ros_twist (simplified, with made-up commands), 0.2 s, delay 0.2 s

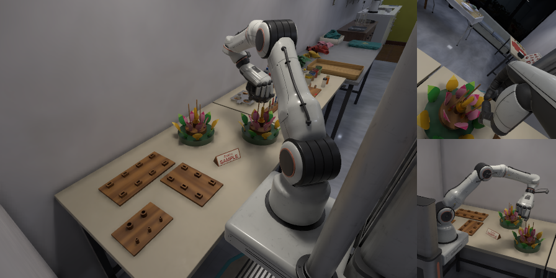R 433 -426 196, -10 3 -99, -99 -4 10, 0, tips 24 54 154, 26 76 157, 9 63 94, -15 59 84, -31 58 76. Base. Camera -41 508 698, 53 -62 -57, -76 -65 -1

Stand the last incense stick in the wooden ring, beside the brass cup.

twist: {linear: {x: 0.000, y: -0.001, z: -0.009}, angular: {x: 0.00, y: 0.00, z: 0.00}}
gripper: {position: 0.000}
thumb: {thumb_x: 0.000, thumb_y: 0.000, thumb_z: 0.000}
index: {index_x: 0.000, index_y: 0.000, index_z: 0.000}
middle: {middle_x: 0.000, middle_y: 0.000, middle_z: 0.000}
ring: {ring_x: 0.000, ring_y: 0.000, ring_z: 0.000}
little: {little_x: 0.000, little_y: 0.000, little_z: 0.000}
cmd_vel: {linear: {x: 0.000, y: 0.000}, angular: {z: 0.00}}
